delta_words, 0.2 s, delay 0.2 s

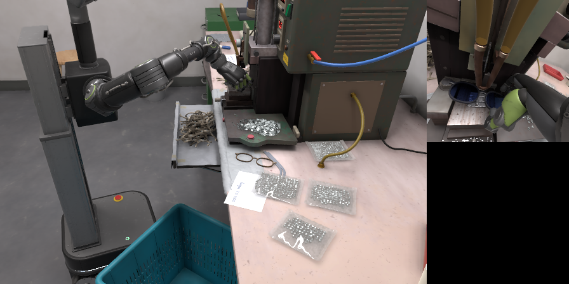R 101 571 1282, 14 94 30, 91 0 -40, 31, tips 19 19 98, 19 82 97, 7 50 70, -12 46 63, -26 44 58. Camera 1488, 0 54 84, 100 0 0

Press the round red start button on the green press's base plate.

R left 6 up 10 near 49 tipleft 1 close 1t500500500i500500500m500500500r500500500l500500500
